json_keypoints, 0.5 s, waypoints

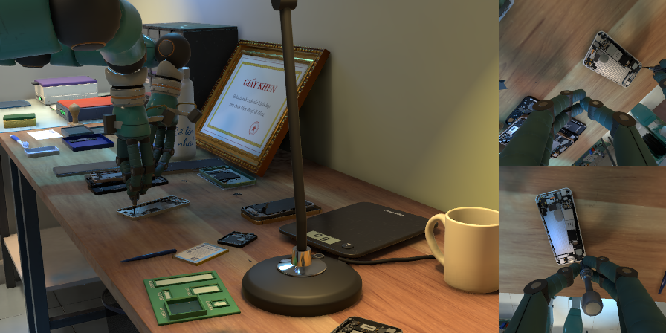R 505 -109 62, 0 0 -100, 13 -99 0, 4, tips 0 -10 145, 12 8 146, -12 12 145. L 581 20 57, -28 -12 -95, -70 -65 29, 0, tips 0 4 145, 12 -4 146, -12 -5 146. Base. Camera 172 -1256 391, 43 87 -25, 90 -45 -2
{"right": {"points": [504.8, -109.4, 181.9, 503.2, -97.7, 61.9, 506.2, -121.2, 61.9], "thumb": [0.0, -10.5, 144.7], "index": [11.5, 8.5, 145.9], "middle": [-11.5, 12.2, 145.4]}, "left": {"points": [615.2, 34.8, 170.7, 574.3, 13.4, 59.5, 588.2, 26.5, 53.7], "thumb": [0.0, 4.3, 144.6], "index": [11.5, -3.9, 146.2], "middle": [-11.5, -5.1, 145.9]}, "base": [0.0, 0.0, 0.000]}

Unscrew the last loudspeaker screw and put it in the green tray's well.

{"right": {"points": [504.5, -110.1, 178.8, 503.1, -100.3, 58.8, 505.6, -120.1, 58.8], "thumb": [0.0, 6.1, 136.2], "index": [11.5, 0.5, 142.5], "middle": [-11.5, -7.2, 136.0]}, "left": {"points": [615.2, 34.9, 170.6, 574.3, 13.5, 59.4, 588.2, 26.6, 53.5], "thumb": [0.0, 2.7, 144.0], "index": [11.5, -2.6, 145.5], "middle": [-11.5, -4.1, 145.5]}, "base": [0.2, 0.0, 0.000]}
